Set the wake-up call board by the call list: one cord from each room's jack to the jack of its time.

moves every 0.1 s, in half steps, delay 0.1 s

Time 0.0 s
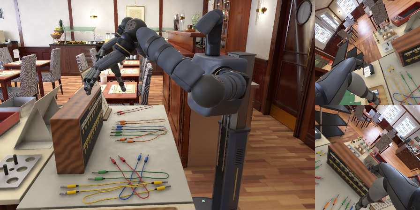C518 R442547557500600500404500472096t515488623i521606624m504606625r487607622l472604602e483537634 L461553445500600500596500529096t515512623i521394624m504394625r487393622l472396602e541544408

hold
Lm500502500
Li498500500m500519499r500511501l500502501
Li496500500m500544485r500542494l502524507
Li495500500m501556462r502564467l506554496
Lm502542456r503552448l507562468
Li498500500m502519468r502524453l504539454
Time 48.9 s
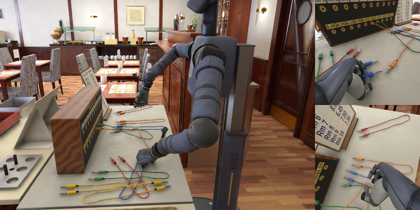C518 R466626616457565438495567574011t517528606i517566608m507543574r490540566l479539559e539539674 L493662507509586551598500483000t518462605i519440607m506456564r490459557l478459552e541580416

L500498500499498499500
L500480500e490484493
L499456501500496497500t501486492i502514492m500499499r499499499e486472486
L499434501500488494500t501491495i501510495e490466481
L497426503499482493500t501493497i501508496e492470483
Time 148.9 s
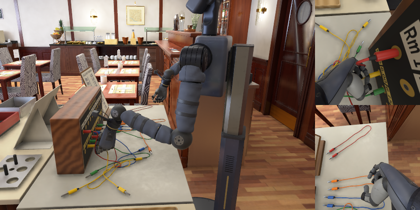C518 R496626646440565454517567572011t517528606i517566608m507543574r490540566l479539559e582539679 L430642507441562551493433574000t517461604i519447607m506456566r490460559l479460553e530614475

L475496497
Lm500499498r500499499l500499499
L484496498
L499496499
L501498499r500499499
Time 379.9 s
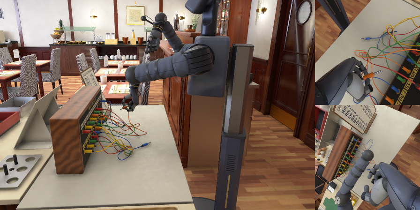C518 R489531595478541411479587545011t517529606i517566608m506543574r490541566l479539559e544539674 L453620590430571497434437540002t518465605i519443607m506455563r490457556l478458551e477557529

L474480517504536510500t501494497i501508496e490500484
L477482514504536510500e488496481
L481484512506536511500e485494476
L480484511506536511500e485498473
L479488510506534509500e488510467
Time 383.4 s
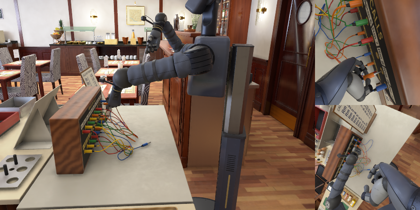C518 R489531595478541411479587545011t517529606i517566608m506543574r490541566l479539559e544539674 L426618599451553569495419558002t518466606i519443607m506455563r490457556l478458551e468556508

L492496494
hold
L499498499
Lt503493496i501507496
hold
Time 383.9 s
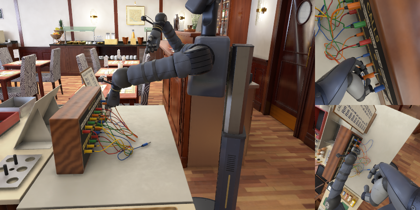C518 R489531595478541411479587545011t517529606i517566608m506543574r490541566l479539559e544539674 L424617598451553570495419558002t518466606i519443607m506455563r490457556l478458551e468556507

L497500500
L490500498
L483498497
L480494497t502492497i501509495
L479492495t502490496i501511494
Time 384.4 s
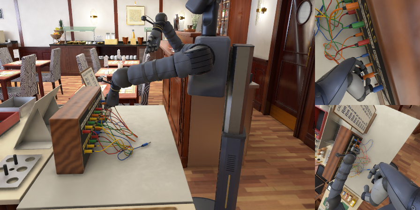C518 R489531595478541411479587545011t517529606i517566608m506543574r490541566l479539559e544539674 L423617598451553570495419558002t519465605i519442608m506455563r490457556l478458551e468556507

L483496494t502488495i502513493
L482498490t503487494i503514492
L479502490t503485492i503516490
L477506491t504485492i504517490
L476508495
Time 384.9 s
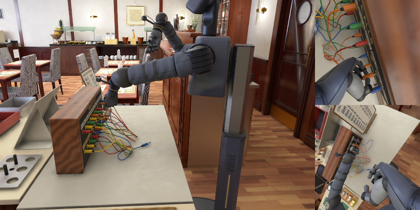C518 R489531595478541411479587545011t517529606i517566608m506543574r490541566l479539559e544539674 L421617598452553570495419558001t517465605i519442607m506455563r490457556l478458551e468556507

L475508500
L473504501
L470500504t502484492
L473498504
L476494501
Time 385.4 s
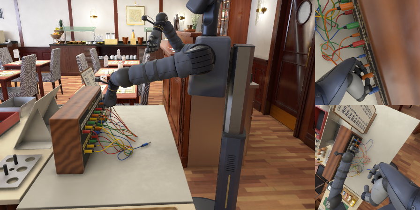C518 R489531594478541411479587545011t517529606i517566608m506543574r490541566l479539559e544539674 L419617598451553569495419558001t517464604i519442607m506455563r490457556l478458551e468556509

L479496498
L485498496
L496500496
L506500497
L507500499
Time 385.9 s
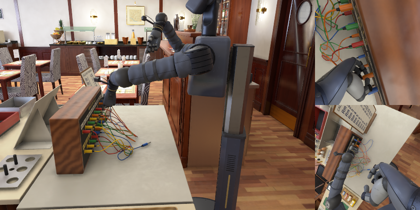C518 R489531595478541411479587545011t517529606i517566608m506543574r490541566l479539559e544539674 L419617598451553569495419558001t517464605i518442607m506455563r490457556l478458551e468556509

Lt502486493i503515491
Lt501491495i502511494m500500499
Lt501494497i502507496
Lt500495498i501506497
Lt500498499i501503499m500500501
Lt499500500i499500500m500500501
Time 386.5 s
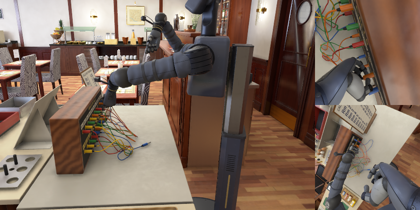C518 R488531595478541411479587545011t517529606i517566608m506543574r490541566l479539559e544539674 L419617598451553569495419558002t518465605i519442608m506455562r490457556l478458551e468556508

Lt500502500i500499500
Lt500503499i500497499
Lt500504499i500496499
Lt499506501i499494499m500501505r500502504l500502503
Lt499503501m500500506r500501504l501503505
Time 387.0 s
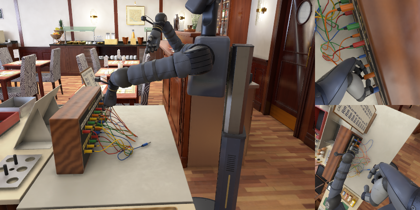C518 R489531595478541411479587545011t517529606i517566608m506543574r490541566l479539559e544539674 L420617598451553570495419558008t518469605i518438608m506455563r490457556l478458551e468556508

Lm500500506r500502507l500501503
Lm500500506l501501505
L501498499m500501505r500500504
L514490492500498500500m500501504r500500502l501501504
L530482482497492500500i500501500r500500502
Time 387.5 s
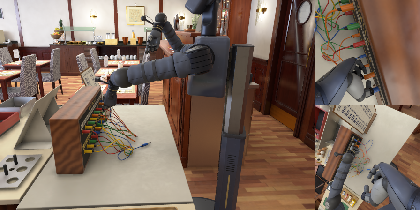C518 R489531595478541411479587545011t517529606i517566608m506543574r490541566l479539559e544539674 L420617598451553569495419558012t517472606i517434607m506456573r490459564l479461558e468556508

L543476478496484499500
L550472479493476498500r500500502l500500501
L550472474492472497500
L549476467490468493500
L543482458487466490500
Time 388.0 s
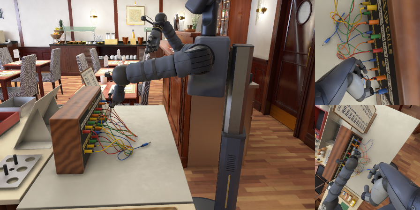C518 R489531595478541411479587545011t517529606i517566608m506543574r490541566l479539559e544539674 L432610590440558556482422560011t517472606i517434608m506457574r490459566l479461560e466553505

L539488451487468487500
L533492445489470483500
L530494442490470481500e496496482
L530494442492468480500e496498479
L528496442493468479500e496502470
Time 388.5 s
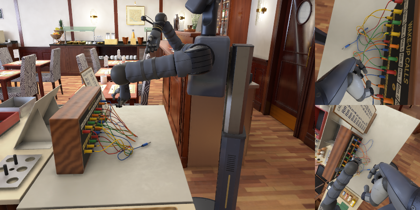C518 R489531595478541411479587545011t517529606i517566608m506543574r490541566l479539559e544539674 L441607577436569533457432559011t517472606i517434608m506457574r490459566l479461560e465551502

L528498442495470477500
L525498442497470477500
L522498442497470477500
L522498445499470479500
L521498447500468480500
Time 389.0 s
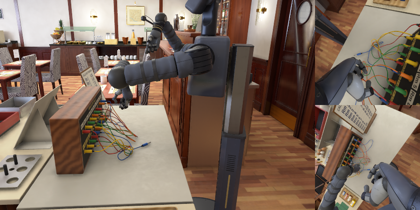C518 R489531595478541411479587545011t517529606i517566608m506543574r490541566l479539559e544539674 L449607558447584511426448542011t517472606i517434608m506457574r490459566l479461560e465553492

L519498448500468480500e501498455
L518498449499470482500e499484453
L516500451500468483500e502490451
L516500451502468482500
L516498451502468482500
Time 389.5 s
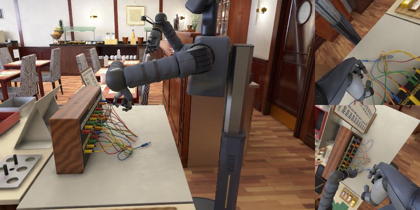C518 R489531595478541411479587545011t517529606i517566608m506543574r490541566l479539559e544539674 L455607544461592497409462516011t517472606i517434608m506457574r490459566l479461560e465552478

L515498452502468484500
L513500454502468484500
L513500454500468483500
L512500452500468483500
L511502453503468483500
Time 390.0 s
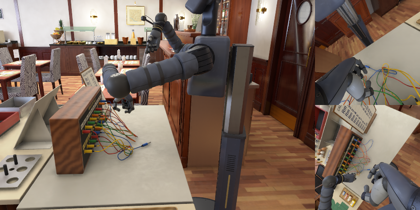C518 R489531595478541411479587545011t517529606i517566608m506543574r490541566l479539559e544539674 L459606531476597489404475490011t517472606i517434608m506457574r490459566l479461560e469555464

L509500458503470486500
L506500475500482492500
L502500493500494497500
hold
hold
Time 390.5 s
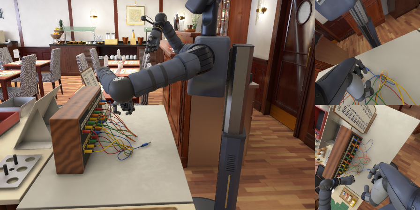C518 R489531594478541411479587545011t517529606i517566608m506543574r490541566l479539559e544539674 L462607523489599487406485469011t517472606i517434608m506457574r490459566l479461560e473556454

L506502483500486494500
L509504466502472487500
L512506463503466486500
L512508469502466487500
L510512479500466489500
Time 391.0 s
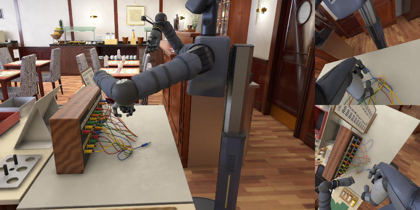C518 R489531594478541411479587545011t517529606i517566608m506543574r490541566l479539559e544539674 L464608517500599487413494450011t517472606i517434608m506457574r490459566l479461560e477557447

L510514485500466489500e523498466
L511516489500466489500
L511518492500464492500
L511520494499464493500
L511522500497466491500
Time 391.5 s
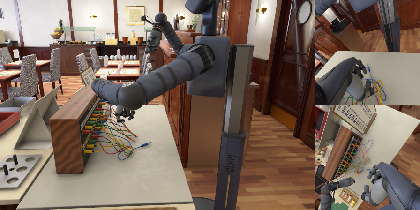C518 R489531595478541411479587545011t517529606i517566608m506543574r490541566l479539559e544539674 L468612513514598489435501424011t517472606i517434608m506457574r490459566l479461560e484557438

L510524507497466491500
L511526511497466491500
L513526516497464491500
L512528519496464493500
L511530523494466491500
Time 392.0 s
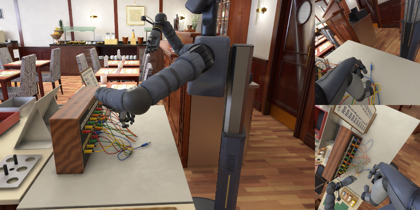C518 R489531595478541411479587545011t517529606i517566608m506543574r490541566l479539559e544539674 L471619516525596493464502407011t517472606i517434608m506457574r490459566l479461560e489560433

L512532527496466490500
L511534531496466490500e503512503
L511534531494466491500e499506504
L511534531494466491500e501512504
L512534530497466491500
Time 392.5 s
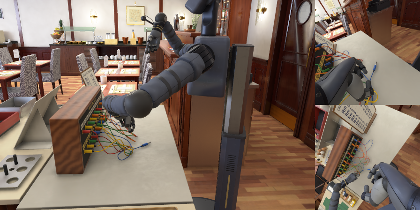C518 R488531595478541411479587545011t517529606i517566608m506543574r490541566l479539559e544539674 L475628524536593498496499400011t517472606i517434608m506457574r490459566l479461560e489563434

L512534530499466490500
L511534528500464492500
L510534527500464492500
L511534526502466493500
L510534524503466494500
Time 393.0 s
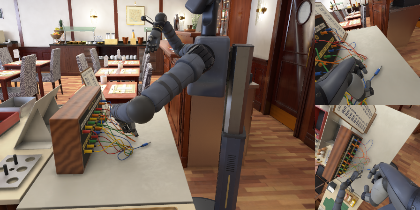C518 R489531595478541411479587545011t517529606i517566608m506543574r490541566l479539559e544539674 L478638533543590510529497404011t517472606i517434608m506457574r490459566l479461560e491568435

L511534523503464494500
L511534520503464494500
L511534517504466496500
L510530516507468499500
L508524511506472500500
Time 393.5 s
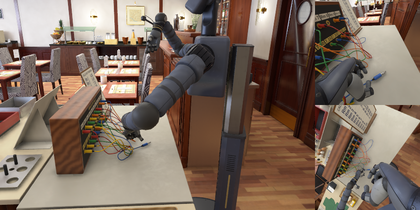C518 R489531595478541411479587545011t517529606i517566608m506543574r490541566l479539559e544539674 L481647539542587526556497417011t517472606i517434608m506457574r490459566l479461560e495574436

L506520506504480501500
L503516503503484503500
hold
hold
L500502500
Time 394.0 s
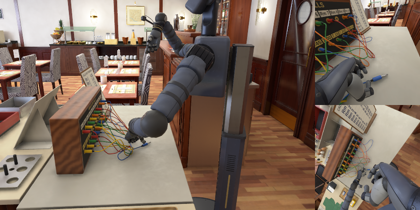C518 R489531595478541411479587545011t517529606i517566608m506543574r490541566l479539559e544539674 L482651541536586536570501429011t517472606i517434608m506457574r490459566l479461560e502581435

hold
L503502503
L511504511
L520510520501498499500
L522516526e508524517
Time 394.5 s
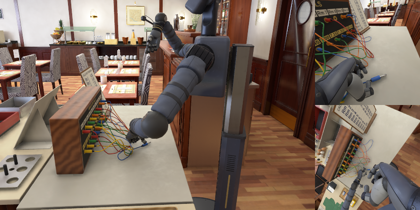C518 R489531595478541411479587545011t517529606i517566608m506543574r490541566l479539559e544539674 L483652543536586536570500429011t517472606i517434608m506457574r490459566l479461560e503582436

L521522524
L511526514
L504530504
L503528500
L500522500
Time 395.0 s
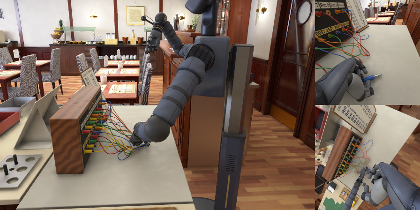C518 R489531595478541411479587545011t517529606i517566608m506543574r490541566l479539559e544539674 L487659547536586537571500429011t517472606i517434608m506457574r490459566l479461560e505588440

L500518500
L500512500
L501506499499500499500
L501506499t500500501m500500501
hold
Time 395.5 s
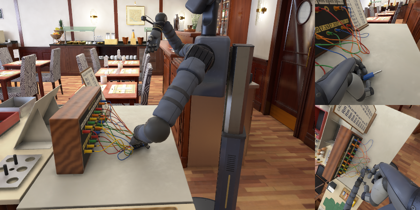C518 R489531595478541411479587545011t517529606i517566608m506543574r490541566l479539559e544539674 L487662547537586537571500429011t517472606i517435607m506457573r490459566l479461560e505589441

hold
Li500500501
Lt500495501i501504501
hold
Li500505500
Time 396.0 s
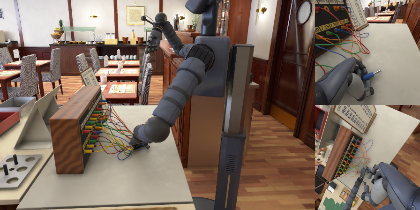C518 R489531595478541411479587545011t517529606i517566608m506543574r490541566l479539559e544539674 L487662547537586537571500429009t518470607i518436608m506457574r490459566l479461560e505589441

Li500505500
Lt499498500i500505500
Li500505500
Lt499499498i500503498r500500499
Lt500490494i502511494m500500497r500500497l500500498
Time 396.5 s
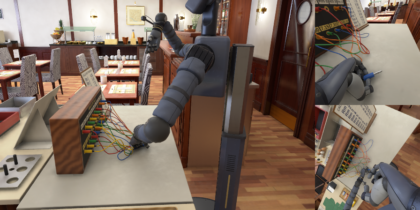C518 R489531595478541411479587545011t517529606i517566608m506543574r490541566l479539559e544539674 L487662547537586537571500429004t518467607i518441608m506457574r490459566l479461560e505589441

Lt501483490i503516490l501500497
Lt502482490i504517490m500500497r500500497
Lm500500497r500500497l501499497
Lm500500497
Lm500500497r500500497l501500498
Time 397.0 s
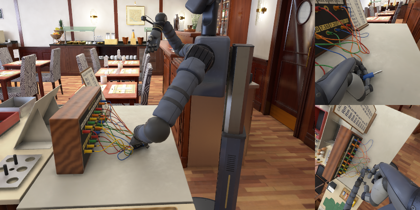C518 R489531595478541411479587545011t517529606i517566608m506543574r490541566l479539559e544539674 L487662547537586537571500429001t518466605i519443606m506457570r490459562l479461557e505589441

Lm500500497r500500497l500500498
hold
L499492499499498499500t501483491m500500497r500499497l500500498
L499472499499496499500
L501450501496490496500t501485492i503515491m500499497r500499498l500499498
L503434500493484493500t501489495i502511494r500499498
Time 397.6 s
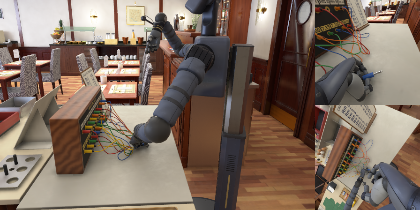C518 R488531595478541411479587545011t517529606i517566608m506543574r490541566l479539559e544539674 L487660547537586537572499430000t518465605i519443607m506457565r490459558l479460553e506589440

L499430501494478489500t501493497i501508496m500499498
L496440507496472482500t502491496i502510495m500499499r499499499l500499499
L493454513499470479500t502489494i503512493r499499499
L493462515502470479500t502487493i503513492
L493468515505470479500i502512493
